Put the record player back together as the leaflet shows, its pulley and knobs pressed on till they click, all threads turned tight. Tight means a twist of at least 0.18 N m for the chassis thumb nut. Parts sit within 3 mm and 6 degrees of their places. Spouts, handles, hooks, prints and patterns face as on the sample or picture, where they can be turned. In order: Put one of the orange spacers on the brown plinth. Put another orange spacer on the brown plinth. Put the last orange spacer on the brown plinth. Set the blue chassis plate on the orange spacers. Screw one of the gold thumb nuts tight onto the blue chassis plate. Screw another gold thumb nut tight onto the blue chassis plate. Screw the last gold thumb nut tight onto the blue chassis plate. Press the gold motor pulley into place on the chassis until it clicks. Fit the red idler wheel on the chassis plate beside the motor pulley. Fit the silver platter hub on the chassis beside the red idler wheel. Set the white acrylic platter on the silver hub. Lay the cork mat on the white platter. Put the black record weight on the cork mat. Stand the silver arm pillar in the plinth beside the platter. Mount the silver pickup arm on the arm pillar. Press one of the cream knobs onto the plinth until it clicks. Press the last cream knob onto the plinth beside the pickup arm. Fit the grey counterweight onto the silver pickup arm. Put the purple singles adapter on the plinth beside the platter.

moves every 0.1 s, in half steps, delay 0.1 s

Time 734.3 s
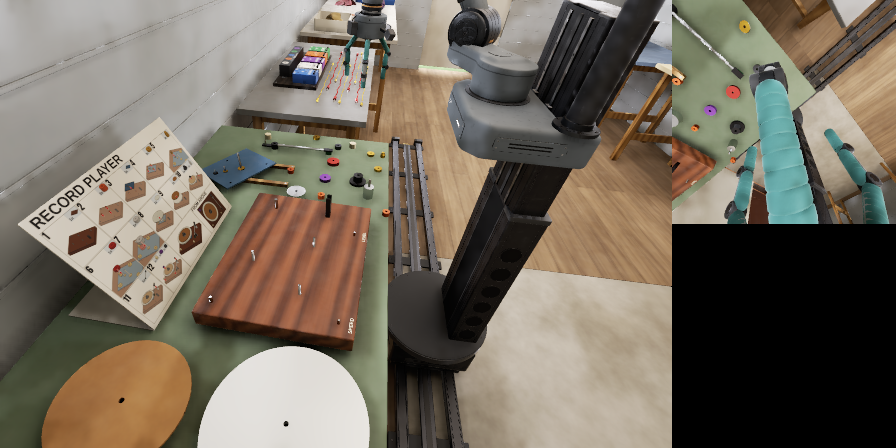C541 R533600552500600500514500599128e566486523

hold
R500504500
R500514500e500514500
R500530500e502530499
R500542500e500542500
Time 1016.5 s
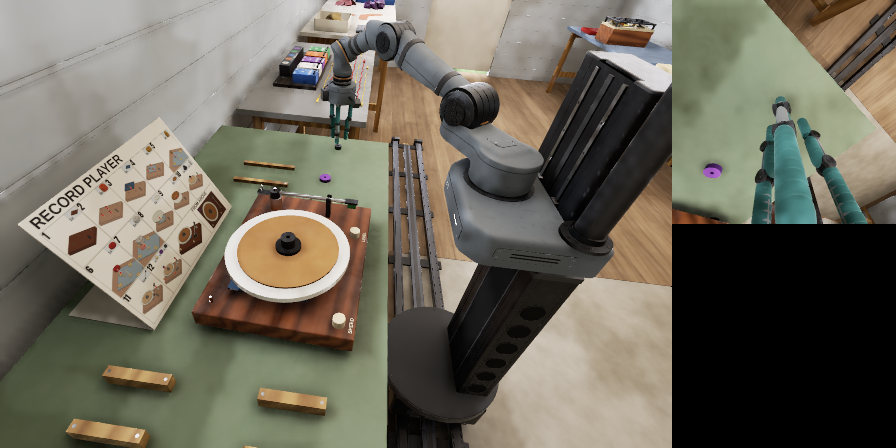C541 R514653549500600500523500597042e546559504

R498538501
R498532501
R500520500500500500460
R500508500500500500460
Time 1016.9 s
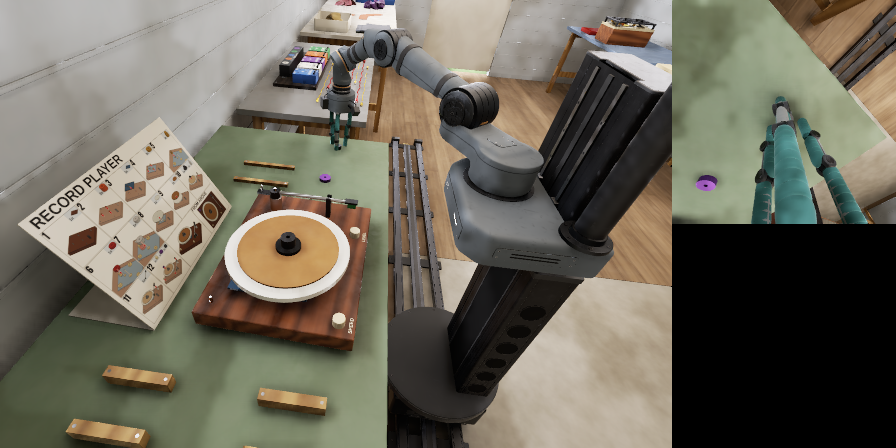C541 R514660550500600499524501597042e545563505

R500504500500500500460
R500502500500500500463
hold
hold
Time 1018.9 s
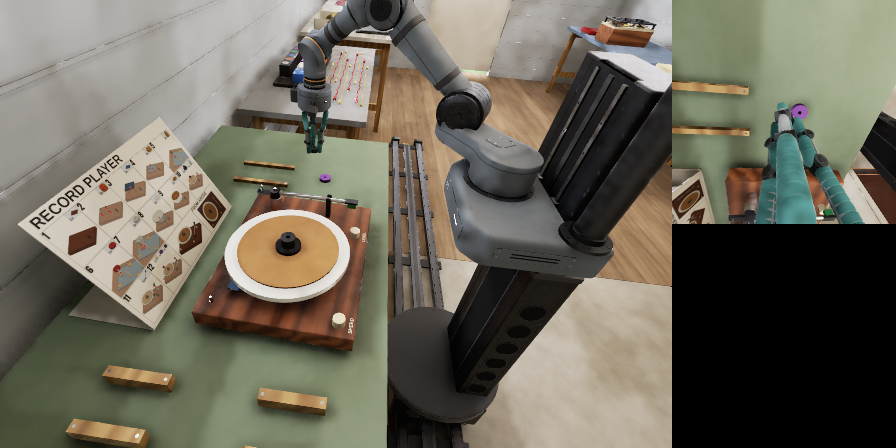C541 R489638498500600500580500560023e532532471

R455476402498536501500
R453476402500534500500
R453476402500534500500
R451476403500534500500e477496444
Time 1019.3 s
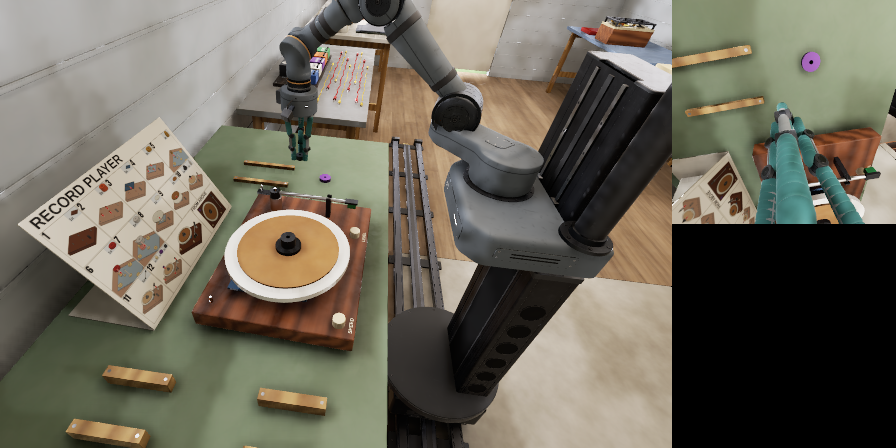C541 R479633476500600500593500537023e527528458

R453476402500536500500
R453476402498536501500
R453478402498534501500
R454478406500532500500
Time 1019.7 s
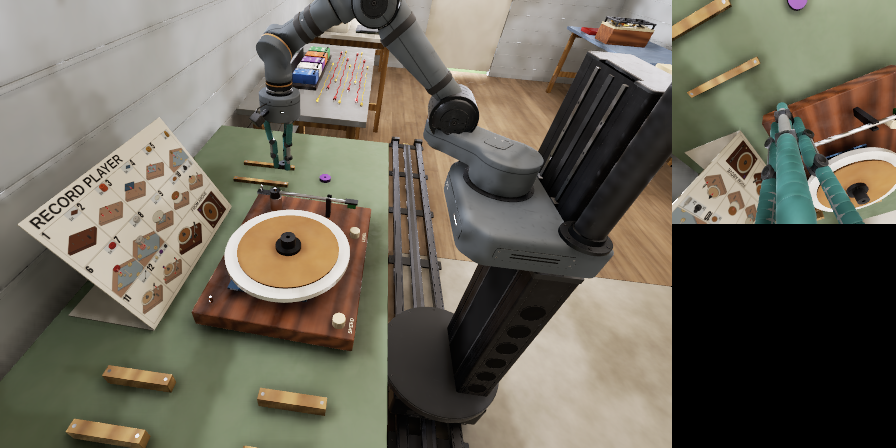C541 R469627455500600500599500512023e521528445

R465482428500526500500
R477488451500518500500
R489494476498510501500
R495498491
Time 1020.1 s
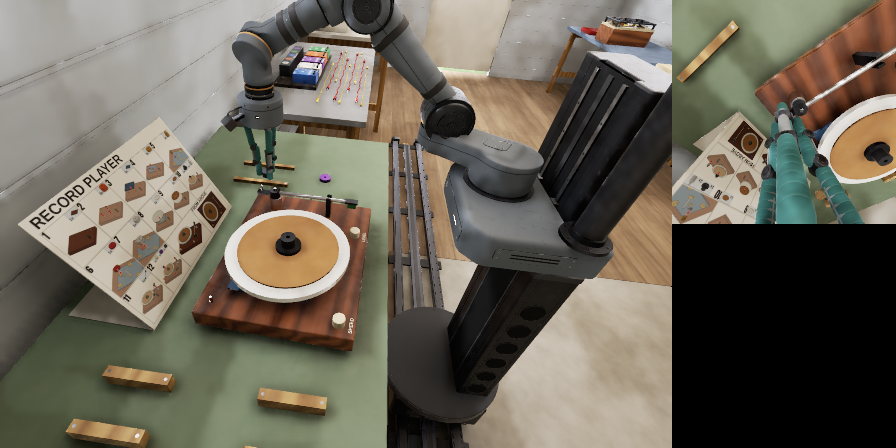C541 R462624441500600500600500495023e517528438

hold
hold
hold
R493504494
R487510488
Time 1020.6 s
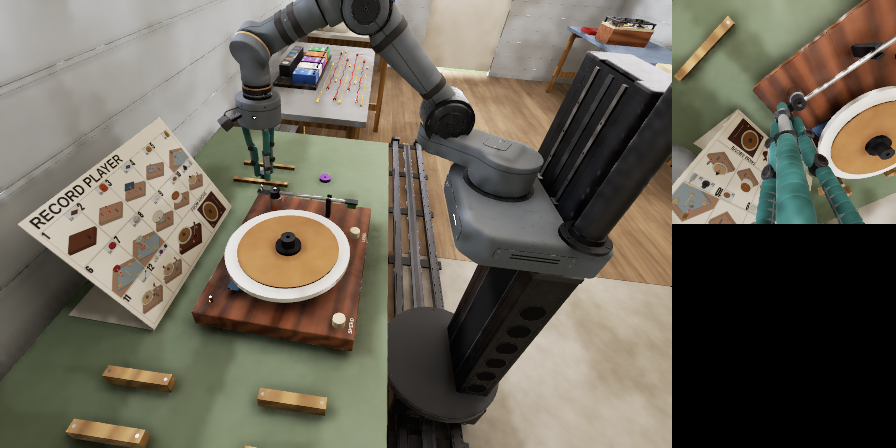C541 R462624440500600499600500494023e516529438

R487514488
R490512491
R496512495
R499512498
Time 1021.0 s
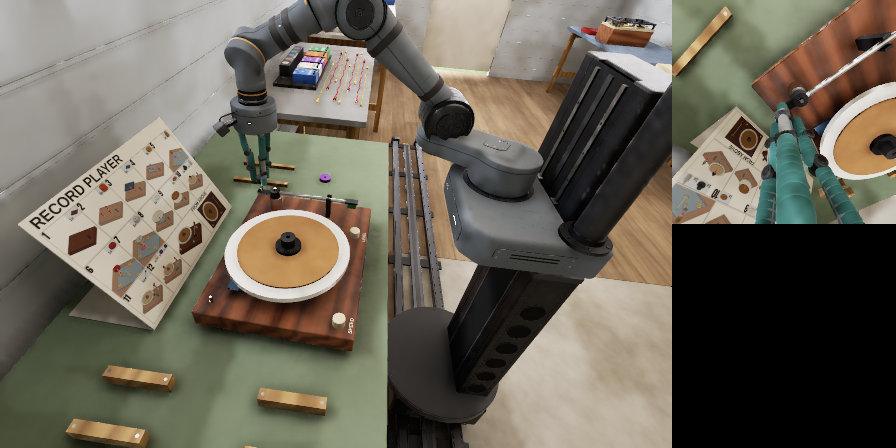C541 R459627438500600499600500494023e514531436

R500514500
R500514500
R502510499
R502508499
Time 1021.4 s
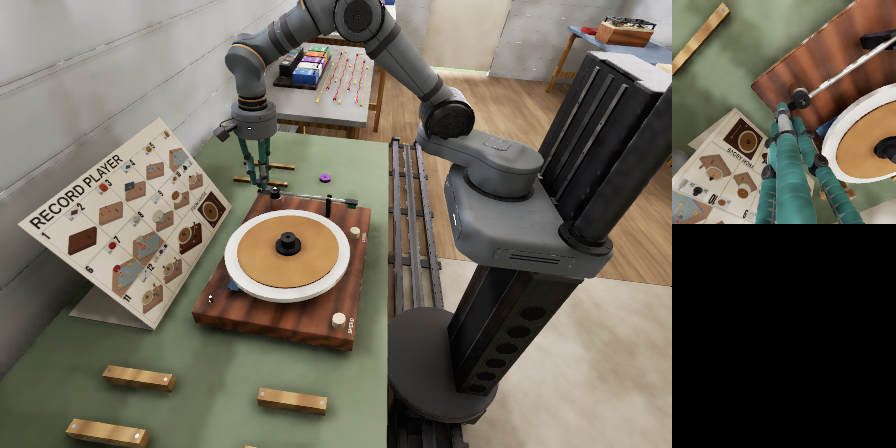C541 R459629438500600499600500494023e513532436

R502510499
R504512500
hold
hold
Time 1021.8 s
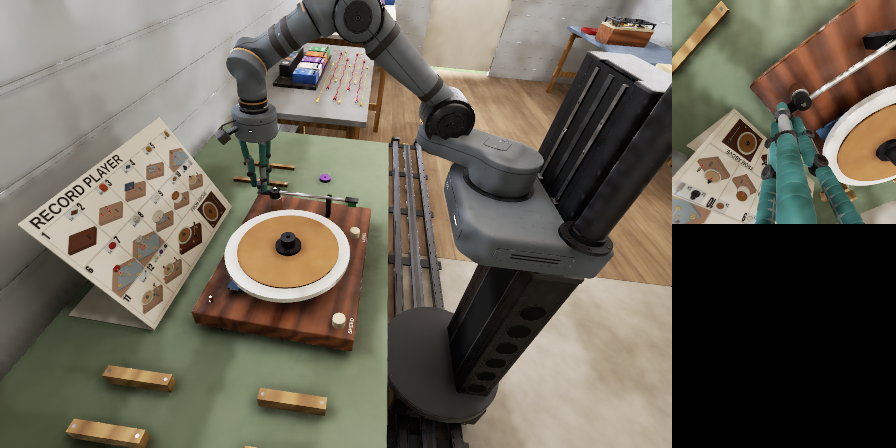C541 R460631438499600499600501494023e513532437

R502504499
hold
hold
R502510499
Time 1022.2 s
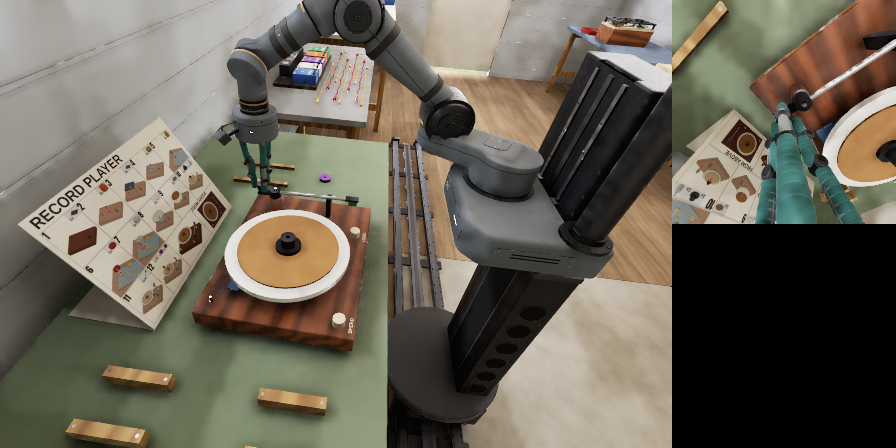C541 R460631438499600499600501494023e513532437

R502518499
R503520501
R503516501
hold
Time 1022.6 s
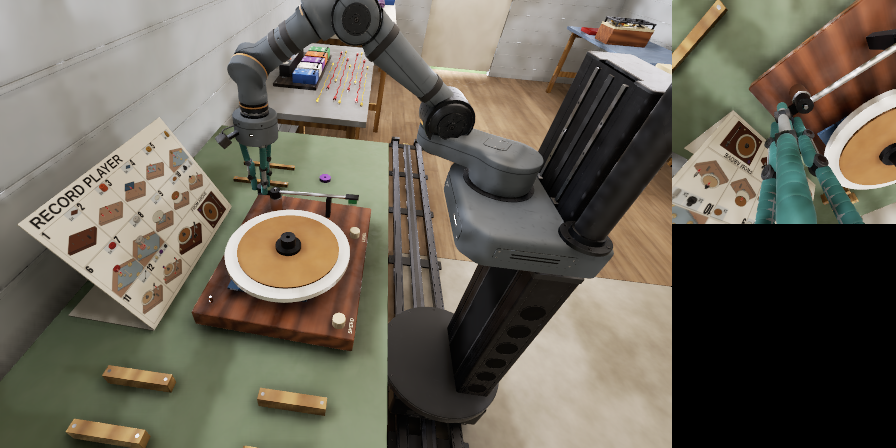C541 R460634438499600499600501494023e512533437

hold
R500502500
R500500500
R498498501
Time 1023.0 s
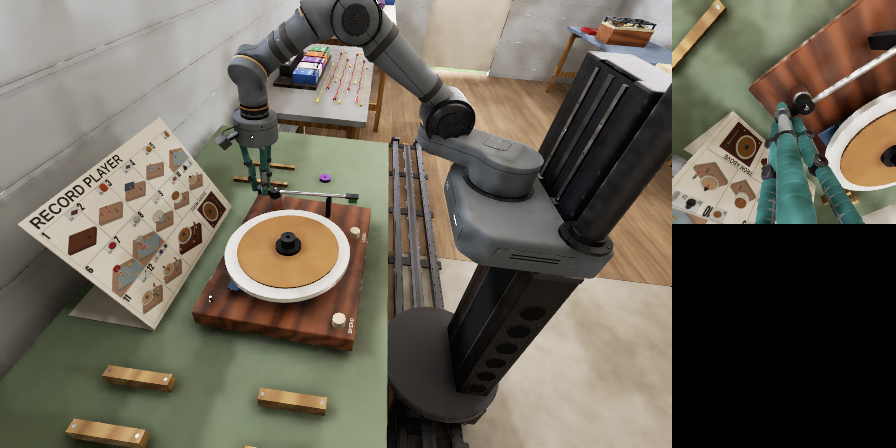C541 R460634438500600499600500494023e512533437

hold
hold
R500500500
hold
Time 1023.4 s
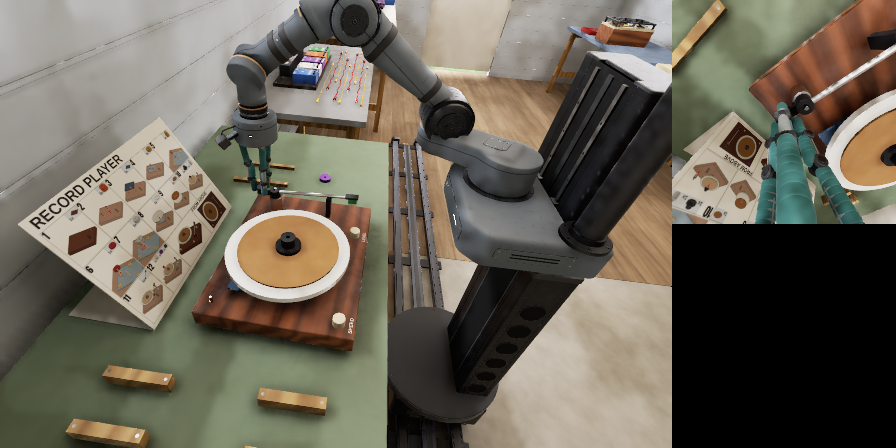C541 R460634438500600499600500494023e512533437

R501500502
R500500506
hold
hold
hold
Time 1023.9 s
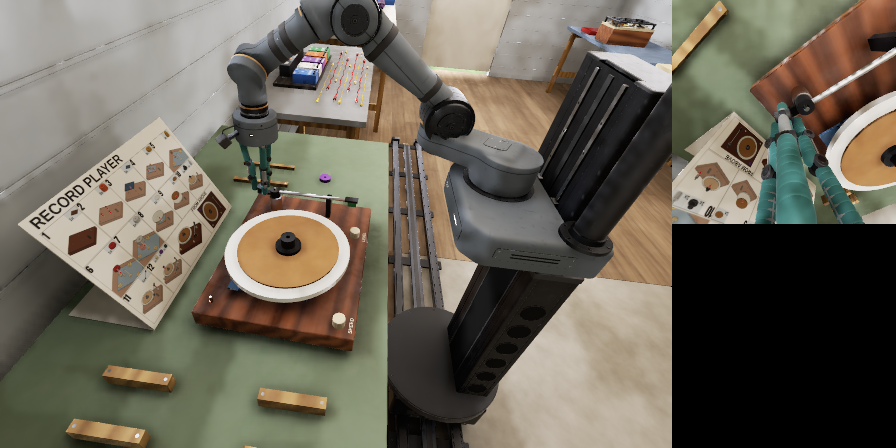C541 R460634439500600499600500494023e512533437

hold
R500502500500500500513
hold
hold
R500500500
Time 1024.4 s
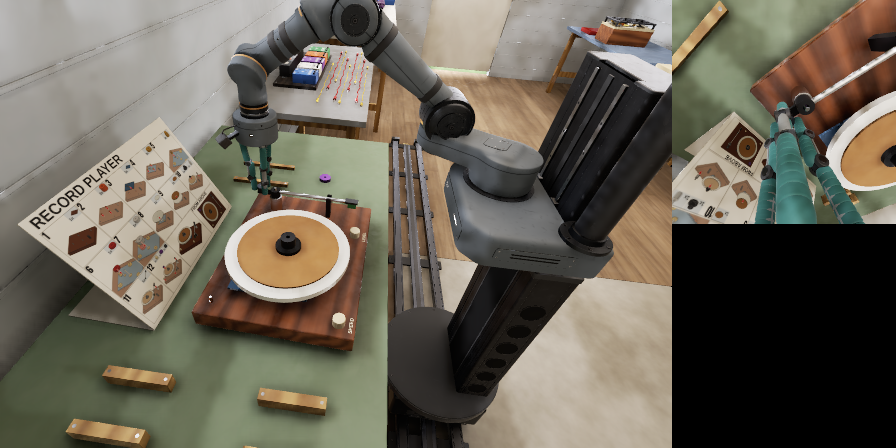C541 R460634439500600499600500494028e512533437

hold
hold
hold
hold
R500482500500500500518
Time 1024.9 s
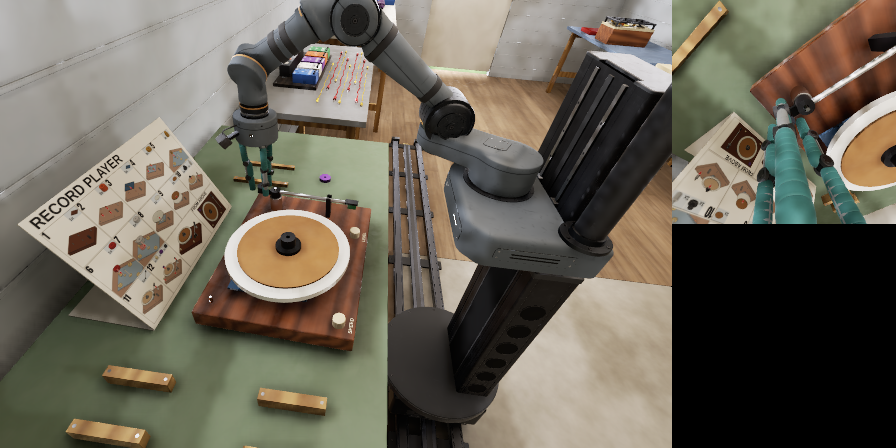C541 R460634439500600499600500494036e512533437

R503460503
R512436515500496500500
R525428533500492500500
R542452557500492500500
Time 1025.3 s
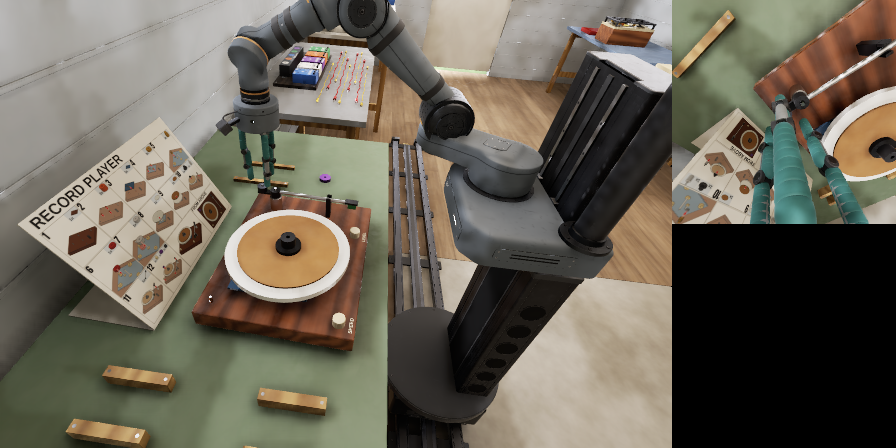C541 R462622442499600499600501497055e518527439

R557490573501492497500
R560526576499490498500
R557546573499490498500
R557554573500490500500
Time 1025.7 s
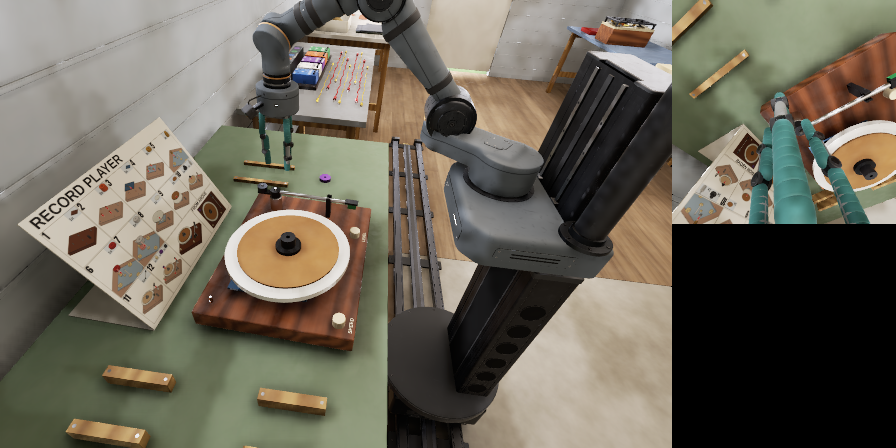C541 R474625458500600499600500504054e526524448

R556554571500490500500e526512552
R556552571500490500500
R557554573500492500500
R554554572500492500500
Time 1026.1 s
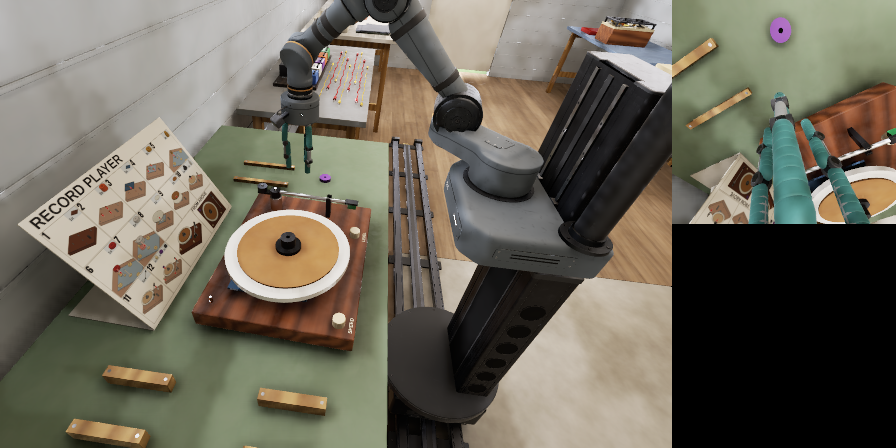C541 R486637473499600499599501511054e531527459

R557554573500490500500
R556552571500490500500
R554550570500492500500
R541538553502494499500
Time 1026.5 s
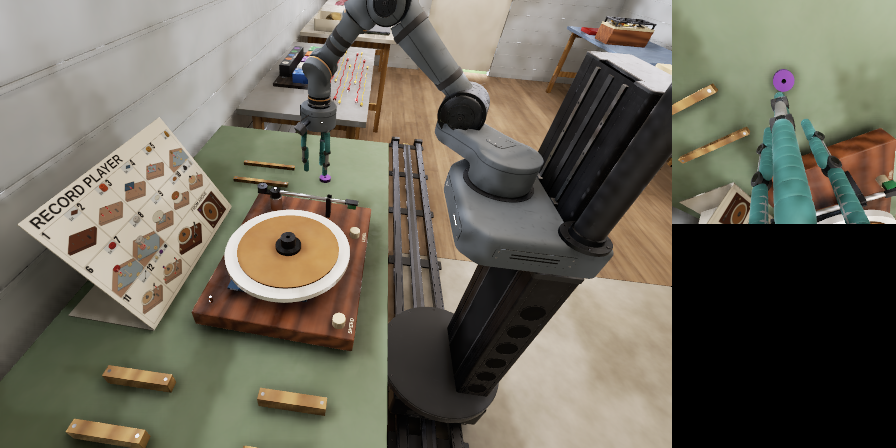C541 R498648489500600499598500518054e534532471

R526526535502496499500
R513512517
hold
hold
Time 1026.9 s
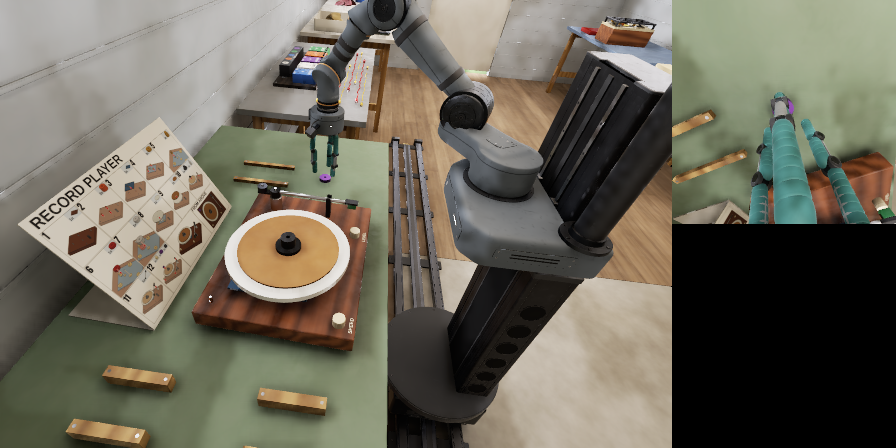C541 R502652494500600500598500520054e535534475

hold
R500510500
R499520503
R500530504
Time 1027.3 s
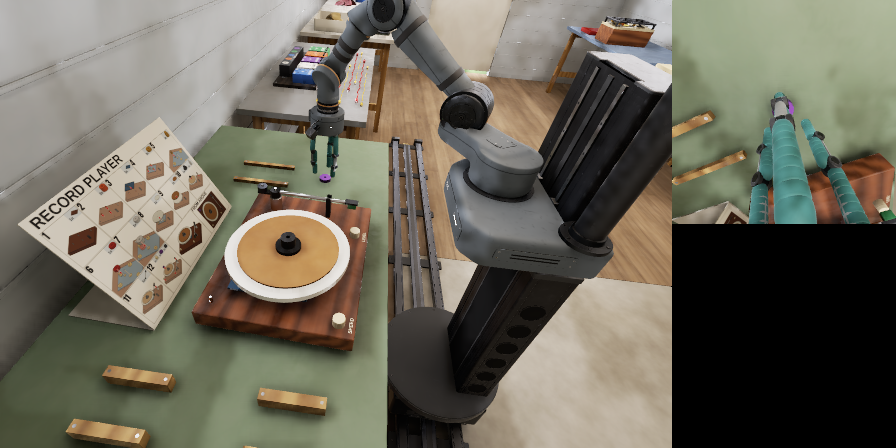C541 R502654494500600500598500520054e535535475

R499534503
R500528500
R500516500501498502460
R500508500501498502460
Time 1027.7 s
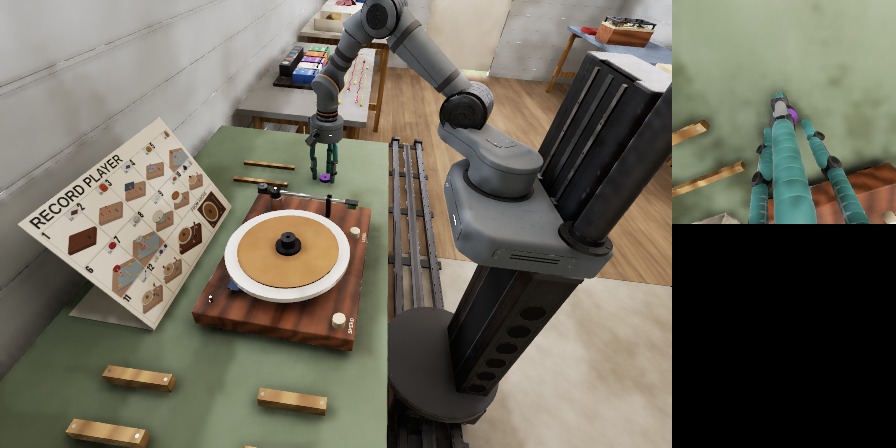C541 R502660494500600500598500520054e532538477

R500504500500500500460
R500502500500500500460
R500500500500500500460
R502500499500500500490
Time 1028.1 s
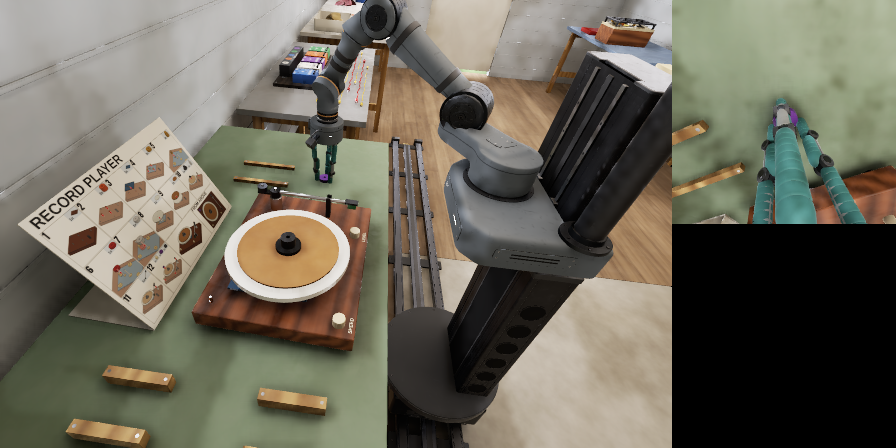C541 R502660494500600500598500520035e532539477

R500500500500500500490
R500500500500500500490
hold
hold
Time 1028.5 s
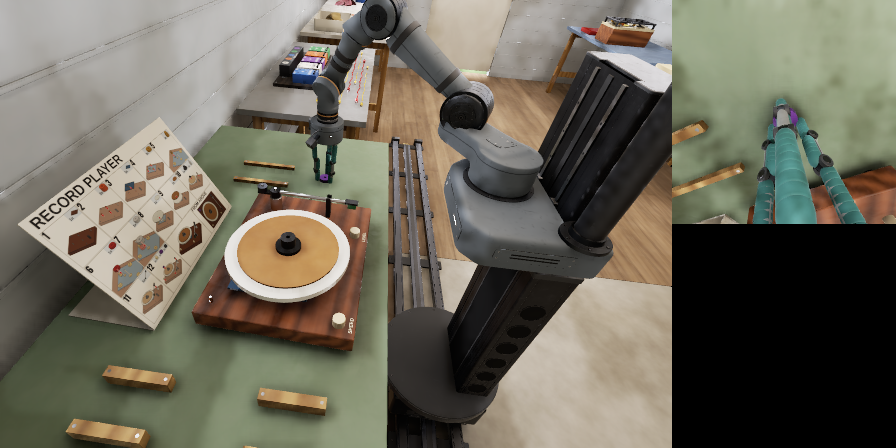C541 R502660494500600500598500520035e532539477

hold
R499480498
R497460492
R486442469500496500500
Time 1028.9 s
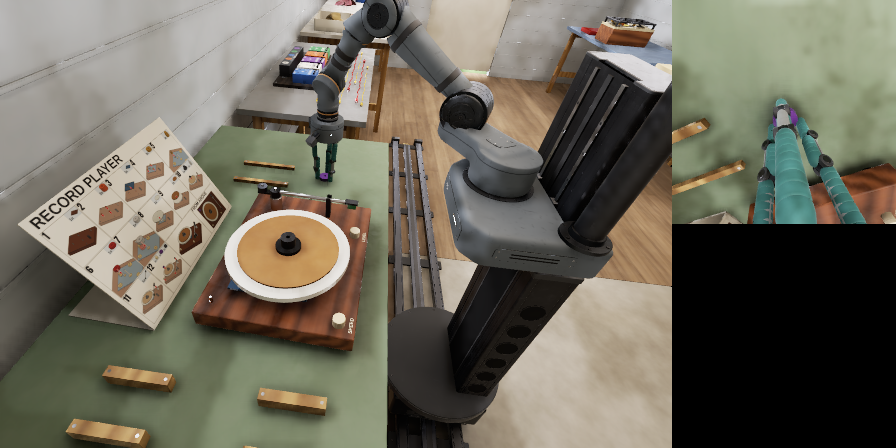C541 R502656494499600500598501520035e534536475

R477436443
R467440423499496498500
R464448413499494498500
R460454410499494498500
